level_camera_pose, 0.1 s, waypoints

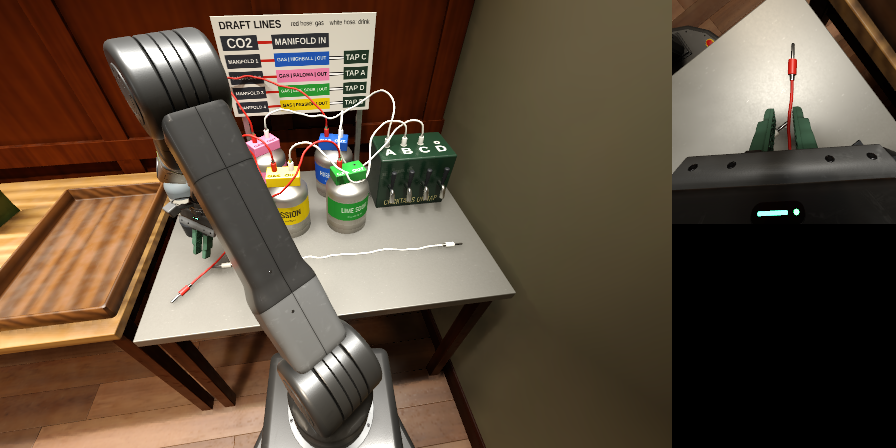R -357 598 493, -22 91 -35, -90 -6 44, 20. Base. Head -2 45. Camera 697, 0 71 71, 100 0 0
R411649373478591465410494544020 B500500500 E500500

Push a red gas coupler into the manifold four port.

R405659368475587458414500552020 E502500
